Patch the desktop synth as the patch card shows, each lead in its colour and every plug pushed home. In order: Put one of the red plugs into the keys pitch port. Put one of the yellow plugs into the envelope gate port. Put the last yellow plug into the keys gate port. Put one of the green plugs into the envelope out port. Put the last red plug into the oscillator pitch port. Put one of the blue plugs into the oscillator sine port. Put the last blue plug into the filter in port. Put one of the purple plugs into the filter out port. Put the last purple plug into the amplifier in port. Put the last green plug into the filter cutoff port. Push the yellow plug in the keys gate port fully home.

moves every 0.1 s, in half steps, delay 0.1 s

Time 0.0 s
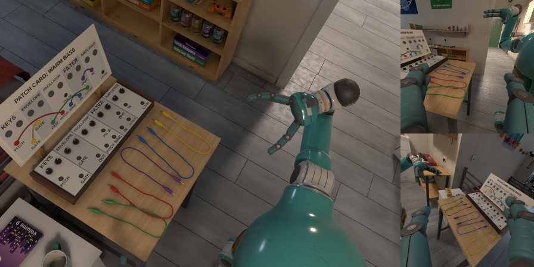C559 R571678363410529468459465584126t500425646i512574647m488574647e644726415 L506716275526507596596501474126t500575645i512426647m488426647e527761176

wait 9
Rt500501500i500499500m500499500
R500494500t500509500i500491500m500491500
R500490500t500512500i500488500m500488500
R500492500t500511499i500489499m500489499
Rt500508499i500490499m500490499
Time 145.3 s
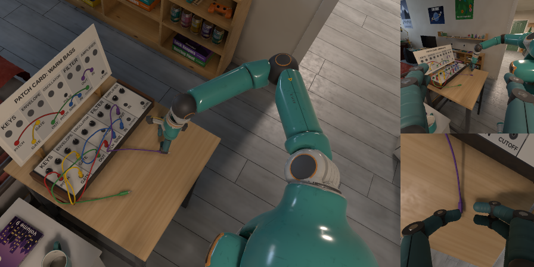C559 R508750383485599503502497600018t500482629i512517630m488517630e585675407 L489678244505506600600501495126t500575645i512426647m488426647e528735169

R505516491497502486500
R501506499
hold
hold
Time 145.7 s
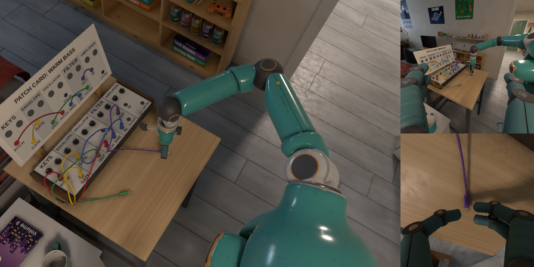C559 R510754380500600500503500600018t500482629i512517630m488517630e578679406 L489678244505506600600502495126t500575645i512426647m488426647e528734169

hold
R492512500
R483522501500502500500
R482532499499506499500
R483534501500508500500
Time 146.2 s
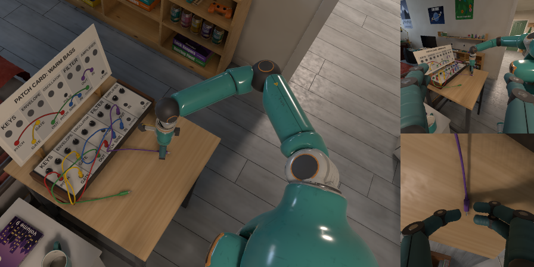C559 R508756380500600500504500600018t500482629i512517630m488517630e576681405 L489678244505506600600502495126t500575645i512426647m488426647e528735169

R489534500
R496530502500502500500
R499524501
R500518500
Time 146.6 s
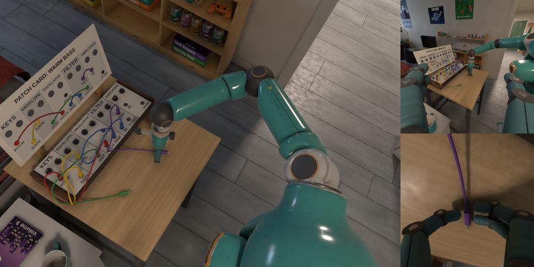C559 R506763380500600500507500600018t500482629i512517630m488517630e574686404 L489678244505506600600501495126t500575645i512426647m488426647e528735169

hold
hold
hold
Rt500504500i500496500m500496500
Ri500495500m500495500
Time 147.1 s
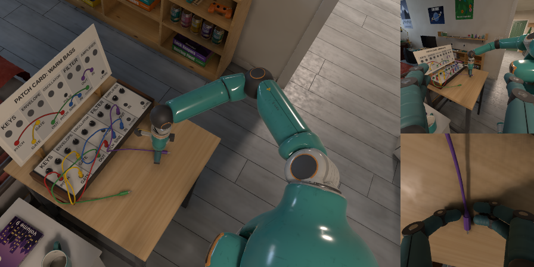C559 R505765380500600500507500600018t500482629i512517630m488517630e574687403 L489678244505506600600502495126t500575645i512426647m488426647e528735169

Rt500504500i500495500m500495500
Rt500503500i500495500m500495500
Rt500503500i500495500m500495500
Rt500498500i500495500m500500501
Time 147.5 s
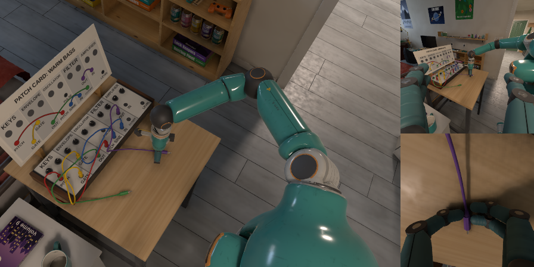C559 R506765380500600500507500600008t500486629i512512630m488512631e574687403 L489678244505506600600502495126t500575645i512426647m488426647e528735169

Rt500498500i500495500m500501500
Ri500495500
Rt500508496i500496497m500494497
Rt500515491i500492493m500487493
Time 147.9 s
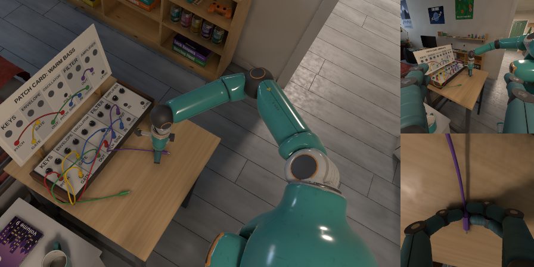C559 R506765380500600500507500600007t500485630i512506631m488511631e574687403 L489678244505506600600501495126t500575645i512426647m488426647e528735169

Rt500517490i500490493m500485492
R499490501t500512493i500493496m500489494
R497476503t500511494m500489495
R495462506t500512493i500492496m500488494
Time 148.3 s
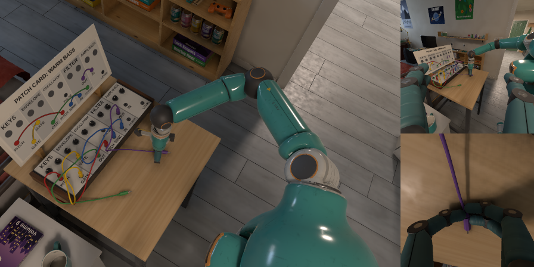C559 R506765381500600499507500600001t500489628i512504629m488510630e574687403 L489678244505506600600501495126t500575645i512426647m488426647e528735169

R490454510501500501500
R484448520500498511500
R479446532497496527500t500513492m500487494
R473450543493492548500e574456520
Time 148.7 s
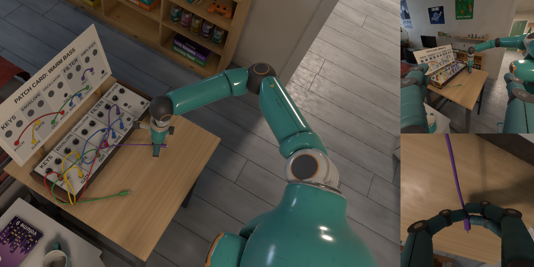C559 R503755383497600500507500600000t500489629i512504629m488510630e575682405 L489678244505506600600501495126t500575645i512426647m488426647e528735169

R469454551492488564500
R463458558494488574500t500514491i500490494m500486492
R457464564497490579500t500516489i500489493m500484491
R452472567500494582500t500517488i500488492m500483490
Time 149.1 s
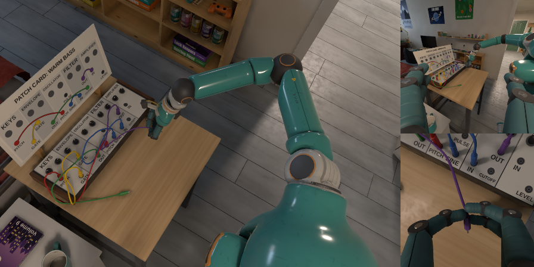C559 R495745394455589495498505600000t500490629i512504629m488510631e593674408 L489678244505506600600502495126t500575645i512426647m488426647e528735169

R452478567503500579500t500518487i500487491m500482489
R458484557503504573500
R462492544501508566500
R463498540499512562500e527652471
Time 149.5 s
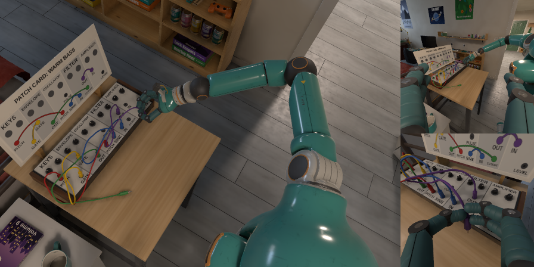C559 R484738407414551495495500600000t500490629i512504629m488510631e603678407 L489678244505506600600501495126t500575645i512426647m488426647e528735169

R465502547501518564500e512670451
R465506544502522557500e488650442
R466516537501520537500
R467518524501512520500
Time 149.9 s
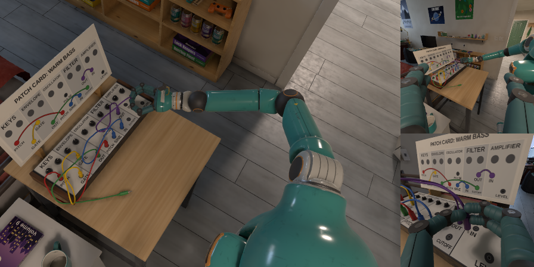C559 R477737417401509506506499600000t500490629i512503629m488509631e605709399 L489678244505506600600502495126t500575645i512426647m488426647e527735169

R475524512
R486518506
hold
hold
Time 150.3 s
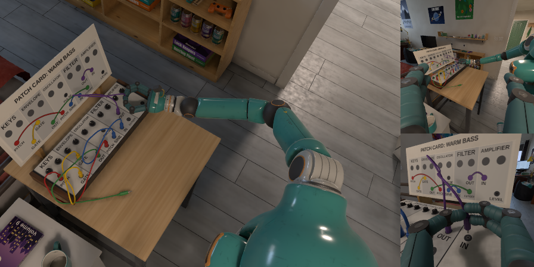C559 R472741421401500512512500599000t500490629i512503629m488509631e598715396 L489678244505506600600501495126t500575645i512426647m488426647e528735169

hold
hold
hold
hold
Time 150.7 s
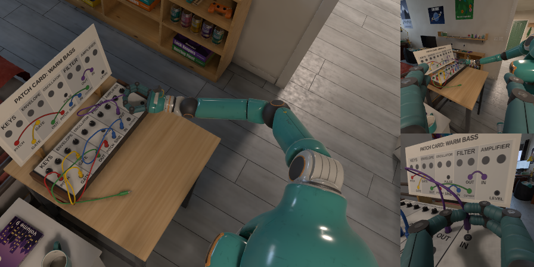C559 R472741421401500512512500599000t500490629i512503629m488509631e597715396 L489678244505506600600501495126t500575645i512426647m488426647e528735169

hold
hold
hold
R500504500498502496500
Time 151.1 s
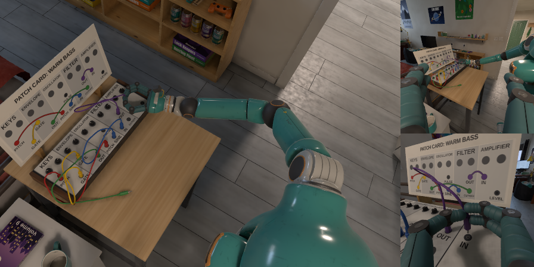C559 R472741421401500512512500599000t500490629i512503629m488509631e597715396 L489678244505506600600502495126t500575645i512426647m488426647e528735169

R503506500495502490500
R503506500497500492500
R500504500
R500506500
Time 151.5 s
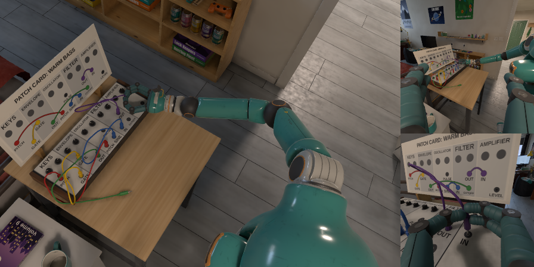C559 R472742421401505512513501599000t500490629i512503629m488509631e598715396 L489678244505506600600502495126t500575645i512426647m488426647e528735169

R500506500
R500506500
R499508499
hold
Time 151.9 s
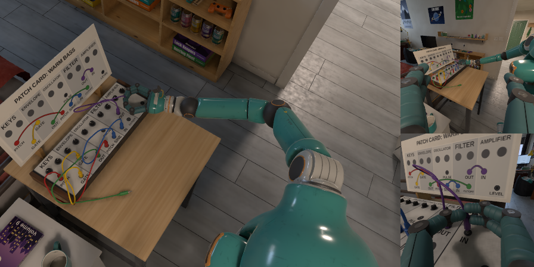C559 R472743421401505512512501599000t500490629i512503629m488509631e598715396 L489678244505506600600502495126t500575645i512426647m488426647e528735169

R500504500
hold
hold
hold
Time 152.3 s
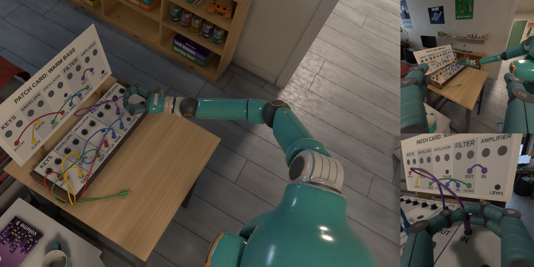C559 R472744421401505512512501599000t500490629i512503629m488509631e598715396 L489678244505506600600501495126t500575645i512426647m488426647e528735169

R500506500
R500510500
R500516500
R500518500
R503522500
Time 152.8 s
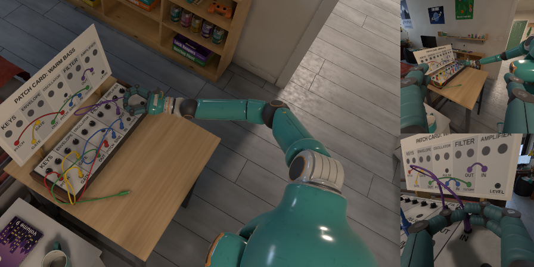C559 R472745421401505512512501599000t500490629i512503629m488509631e597715396 L489678244505506600600502495126t500575645i512426647m488426647e528735169

R503528500
R503532500
R506536500
R506538500
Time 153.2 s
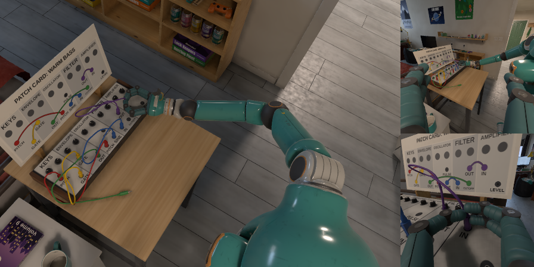C559 R472746421401503512512501599000t500490629i512503629m488509631e596716395 L489678244505506600600502495126t500575645i512426647m488426647e528735169

R504536498
R504528498
R503518500
R503510500
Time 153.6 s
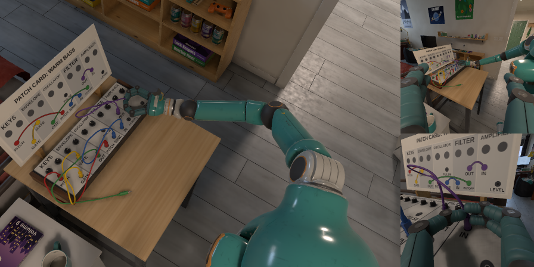C559 R472746421401504512512501599000t500490629i512503629m488509631e596716395 L489679244505506600600501495126t500575645i512426647m488426647e528735169

R500504500
R500502500
hold
hold
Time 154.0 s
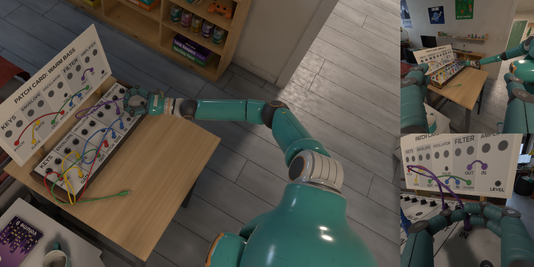C559 R472746421401505512512501599000t500490629i512503629m488509631e597716396 L489678244505506600600501495126t500575645i512426647m488426647e528735169

hold
Ri500488492
Rt500512491i500494495m500488493
Rt500501497i500505499m500499497
Rt500493501i500513502m500507500
Rt500492501i500513502m500508500
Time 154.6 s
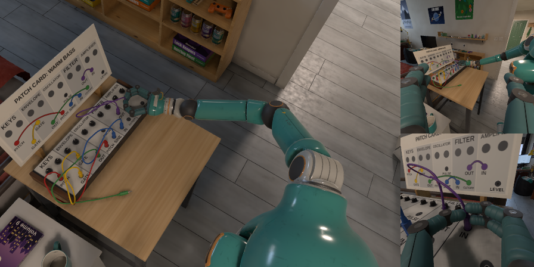C559 R472746421401505512512501599002t500489629i512506629m488511630e597716396 L489678244505506600600502495126t500575645i512426647m488426647e528735169

Rt500492502i500510502m500507501
Rt500496500i500504500m500503500
Rt500499500i500501500
R503500500
R510498498t500501500
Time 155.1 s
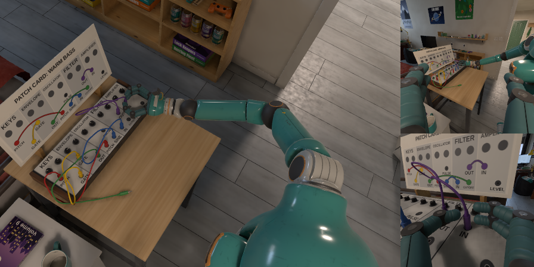C559 R472746421401505512512501599019t500481630i512517631m488518631e597716396 L489678244505506600600502495126t500575645i512426647m488426647e528735169

R520496496
R529496489
R537496480
R538494465500498500500
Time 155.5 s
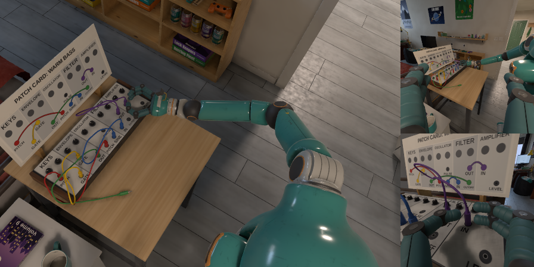C559 R476746420401505512512501599018t500482630i512517631m488517630e601716395 L489678244505506600600502495126t500575645i512426647m488426647e528735169

R538494450498494496500
R532496437498486485500
R523496423497478470500
R512496413501474455500
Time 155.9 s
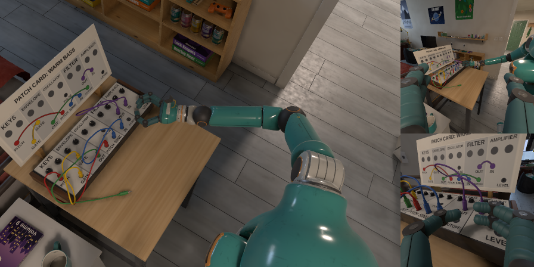C559 R484745409401511507507501600018t500482630i512517631m488517630e612717393 L489678244505506600600502495126t500575645i512426647m488426647e528735169

R505500406505472442500
R498500397506472438500
R493504390508474436500e423452533
R492506389509476437500
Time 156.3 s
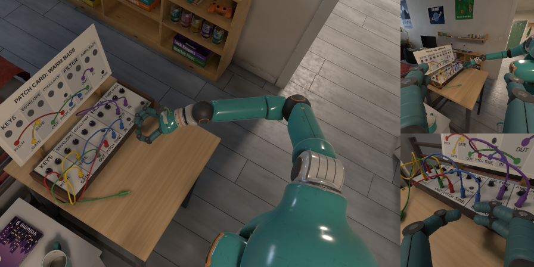C559 R485745388413548489488500599018t500482630i512517631m488517630e610708399 L489678244505506600600502495126t500575645i512426647m488426647e528735169

R490506390510480439500
R486506394511484442500
R485510401513486441500
R485512413518490443500
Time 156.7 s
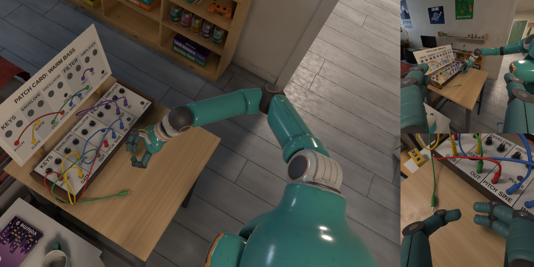C559 R483747364444581483474503597018t500482630i512517631m488517630e585704401 L489678244505506600600502495126t500575645i512426647m488426647e527735169

R486510421522494444500
R486512433524498448500
R489514444521502454500
R494520459514504467500
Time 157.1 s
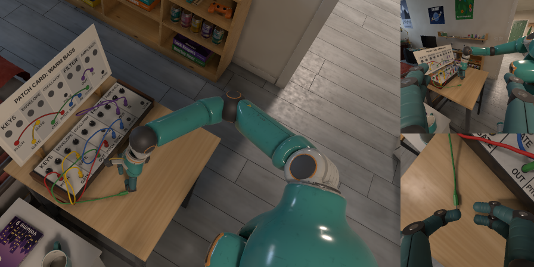C559 R481750347482598493470501595018t500482630i512517631m488517630e554703390 L489678244505506600600502495126t500575645i512426647m488426647e527735169

R496522472508502480500
R498514487
R500504497501500499500
hold
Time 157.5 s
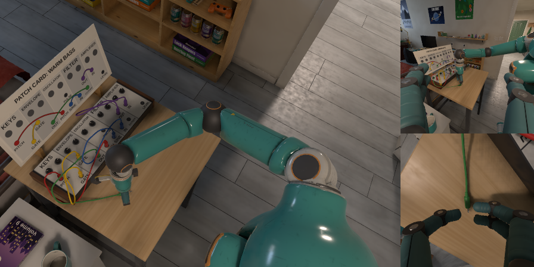C559 R480754340500600500471500596018t500482630i512517631m488517630e543703380 L489678244505506600600502495126t500575645i512426647m488426647e527735169

hold
R491512497
R484522496
R483530495499496499500
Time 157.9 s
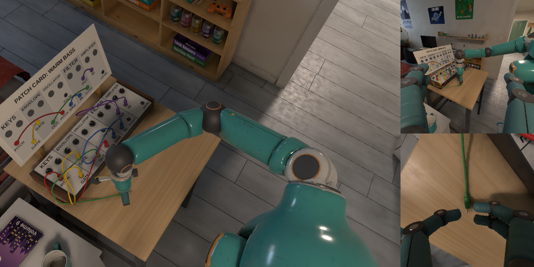C559 R480755340499600501472499596018t500482630i512517631m488517630e542703380 L489678244505506600600502495126t500575645i512426647m488426647e527735169

R483534495499494499500
R490534496500496500500
R496530499
R497524500499498501500
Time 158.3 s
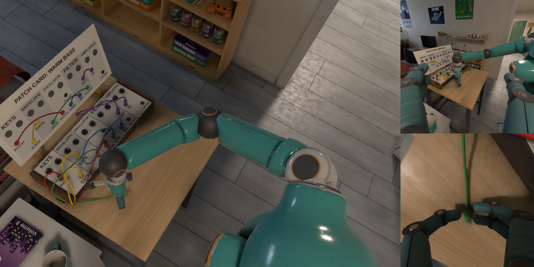C559 R476762339500600500469500595018t500482630i512517631m488517630e541705376 L489678244505506600600501495126t500575645i512426647m488426647e527735169

R500518500
R501508499500500500500
R500502500
hold
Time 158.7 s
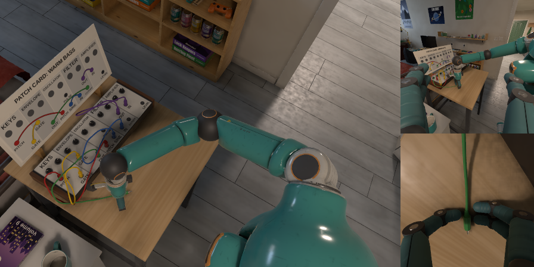C559 R476765339500600500468500595018t500482630i512517631m488517630e541707376 L489678244505506600600502495126t500575645i512426647m488426647e527735169

hold
Rt500505500i500495500m500495500
hold
Ri500495500m500495500
Rt500503500i500495500m500495500
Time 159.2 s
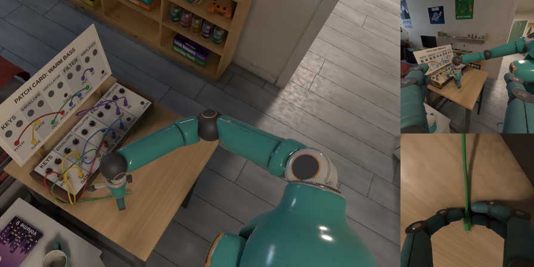C559 R476766339500600500468500595010t500486629i512513631m488514631e541707376 L489678244505506600600502495126t500575645i512426647m488426647e527735169

Rt500503500i500495500m500495500
Rt500498500i500495500m500501500
Ri500495500m500501500
Ri500494500
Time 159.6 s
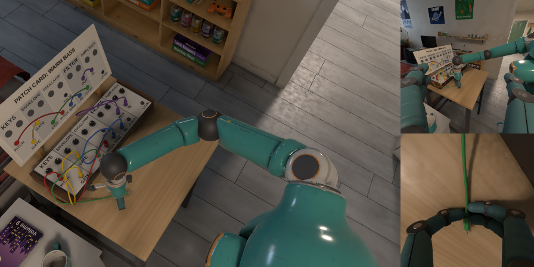C559 R476765339500600500468500595007t500486630i512508631m488512631e541707376 L489678244505506600600502495126t500575645i512426647m488426647e527735169

Ri500495500
Ri500495500
Rt500505498i500497498m500497498
Rt500512493i500493494m500491495
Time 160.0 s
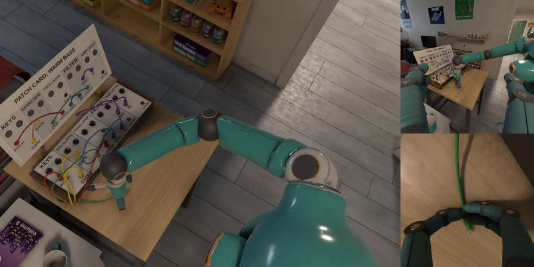C559 R476765339500600500468500595006t500485630i512503631m488512631e541707376 L489678244505506600600502495126t500575645i512426647m488426647e527735169

Rt500518488i500488490m500485491
Rt500518488i500486490m500485491
R498492496t500516490i500487492m500487493e496490502
R497476492t500513493i500490494m500489495
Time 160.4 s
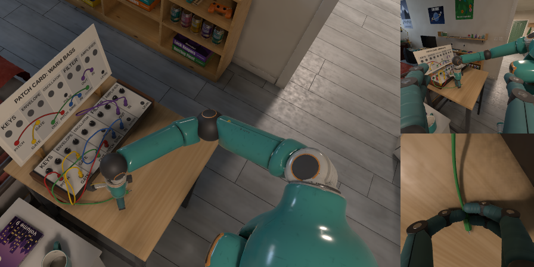C559 R476766339500600500468500595000t500489628i512503629m488510629e541707376 L489678244505506600600501495126t500575645i512426647m488426647e527735169

R497462489t500512493
R497454486
R497444483t500513492i500489493
R496432480
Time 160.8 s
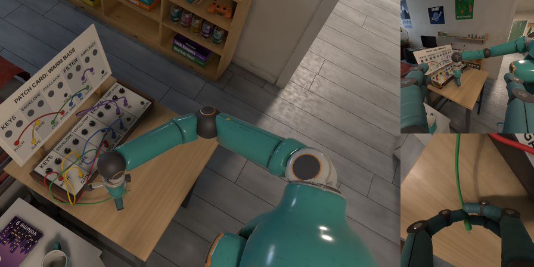C559 R475757337500600500468500595000t500489629i512503630m488510630e539704376 L489678244505506600600502495126t500575645i512426647m488426647e527735169

R495420482
R495408482e476450497
R495398485499494507500e483430512
R497392492496486519500e501432531
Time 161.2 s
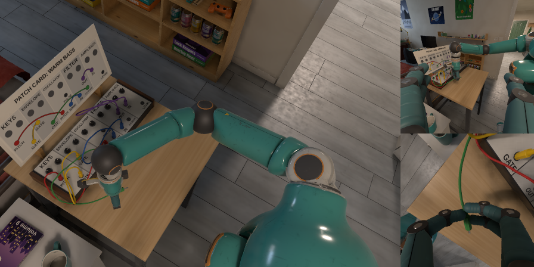C559 R474738332499600499468500595000t500489629i512503630m488510630e535696375 L489678244505506600600502495126t500575645i512426647m488426647e527735169

R500394506487480532500t500514491i500488492m500488493
R502398521476476543500t500515490i500487491m500486492
R504408539466476551500t500517488i500485490m500485491e591512576
R508424556461478557500t500518488m500484491e619536578
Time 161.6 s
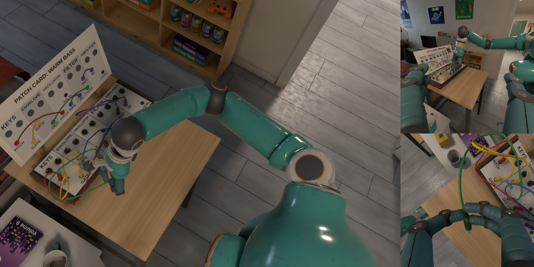C559 R474715334473595486454500589000t500489629i512503630m488510630e541686385 L489678244505506600600502495126t500575645i512426647m488426647e527735169

R508444576460484561500
R510462592464492562500
R512478601470504562500t500518487i500484489m500484490
R511492606474512560500
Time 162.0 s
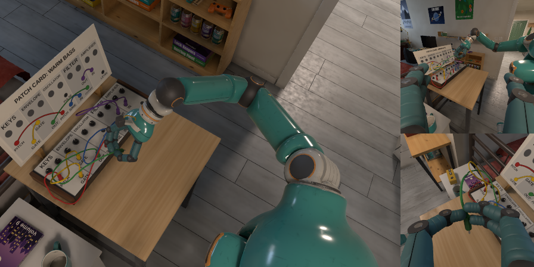C559 R475703351438567460445499584000t500489629i512503631m488510631e569694400 L489678244505506600600501495126t500575645i512426647m488426647e528735169

R511506606477522557500e628584485
R510518607478530553500
R508530603478538550500
R508538597478546550500
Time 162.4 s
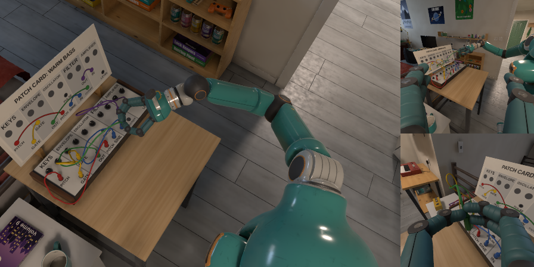C559 R477704374411529466463494592000t500489629i512503631m488510630e597711398 L489678244505506600600502495126t500575645i512426647m488426647e528735169

R508548592480550542500
R503558588487548529500
R499568578492538517500
R495578564496524507500
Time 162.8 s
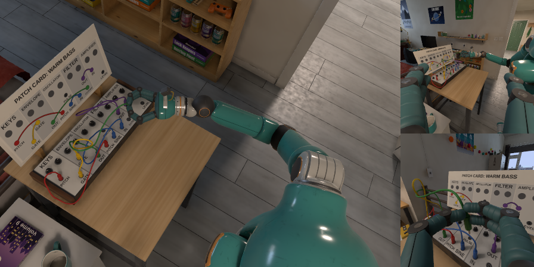C559 R479714394400501497497499600000t500489629i512502631m488510630e608731383 L489678244505506600600502495126t500575645i512426647m488426647e527735169

R495580547499512499500t500517488i500485490m500485491e502496504
R496574534t500514491i500488492m500487493e491510489
R494566521t500513492m500488494e477538460
R492556512i500488492
